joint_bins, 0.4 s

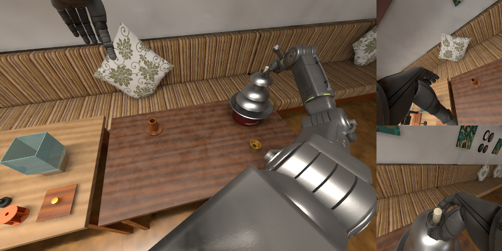R joints -1 67 33 66 52 -60 47, 434 -751 335, 49 16 -86, 29 -96 -1, 39, tips 13 13 104, 20 64 105, 6 64 105, -9 36 47, -19 35 43. L joints 151 -1 -116 82 -61 70 -108, 470 -92 603, 0 0 -100, -100 0 0, 81, tips 13 10 103, 18 -89 104, 3 -90 105, -11 -90 102, -24 -88 86. Torso joints 783. Camera 115 -48 729, 52 -37 -77, -58 -81 0

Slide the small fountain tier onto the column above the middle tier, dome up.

128 122 125 125 126 135 126 76 128 128 128 128 128 128 128 128 128 128 128 128 128 128 128 128 128 128 128 128 128 128 255 128 128 128 128 128 128 128 128 128 128 128 128 128 128 128 128
